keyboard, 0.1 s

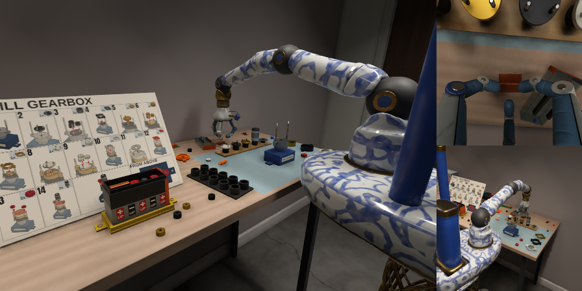R 25 302 1062, 0 100 0, -97 0 -25, 32, tips 0 -24 133, 21 12 132, -21 12 132. Base. Camera 332, 1 30 95, 100 -2 0

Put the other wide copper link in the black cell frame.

> a1 f5 x1
